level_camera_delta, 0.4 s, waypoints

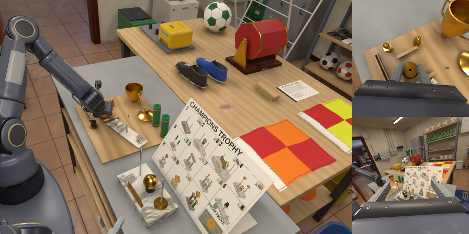R 0 518 254, 31 7 95, 94 12 -32, 110. L -244 845 985, 4 80 60, 100 0 -6, 38. Base. Camera 876, 7 65 76, 99 -10 0

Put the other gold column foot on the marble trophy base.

R500500500 L567416387500541500462 B500500500
